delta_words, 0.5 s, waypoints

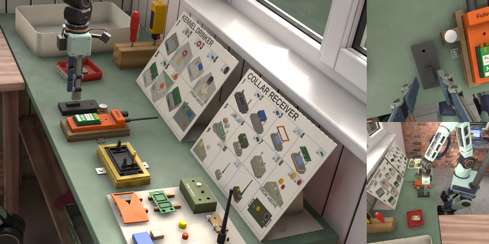R -213 806 1572, 0 100 0, 41 0 -91, 42. Base. Camera 1697, 6 49 87, 99 -13 0

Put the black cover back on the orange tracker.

R down 28 near 7 tipaway 0 B500500500
